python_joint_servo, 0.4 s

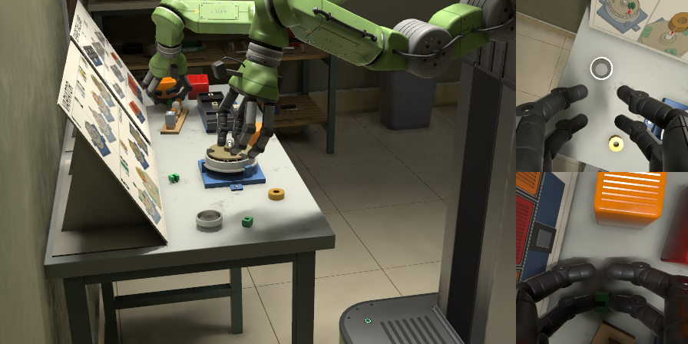R joints 9 34 19 39 130 101 -54, 656 -365 18, 9 -33 -94, -97 -25 0, 9, tips 18 -13 131, 18 12 131, -18 13 131, -18 -13 132. L joints 12 -13 73 57 137 120 -124, 571 309 142, 32 11 -94, 33 -95 0, 30, tips 18 23 147, 18 -23 147, -18 -24 147, -18 23 147. Torso joints 754. Base. Camera 748 1464 605, -17 -90 -40, -98 19 -1
right.servo_j([0.152, 0.602, 0.331, 0.678, 2.273, 1.771, -0.945])
right.gripper.move(0.009)
right.move_thumb(0.018, -0.013, 0.131)
right.move_index(0.018, 0.012, 0.131)
right.move_middle(-0.018, 0.013, 0.131)
right.move_ring(-0.018, -0.013, 0.132)
left.servo_j([0.205, -0.224, 1.274, 0.990, 2.393, 2.087, -2.164])
left.gripper.move(0.030)
left.move_thumb(0.018, 0.023, 0.147)
left.move_index(0.018, -0.023, 0.147)
left.move_middle(-0.018, -0.024, 0.147)
left.move_ring(-0.018, 0.023, 0.147)
torso.move(0.754)
base.move(0.000, 0.000, 0.000)

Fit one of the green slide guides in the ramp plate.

right.servo_j([0.079, 0.451, 0.541, 0.793, 2.157, 2.005, -1.110])
right.gripper.move(0.010)
right.move_index(0.018, 0.013, 0.130)
right.move_middle(-0.018, 0.011, 0.130)
right.move_ring(-0.018, -0.010, 0.130)
left.servo_j([0.205, -0.225, 1.275, 0.991, 2.393, 2.087, -2.164])
left.move_middle(-0.018, -0.023, 0.147)
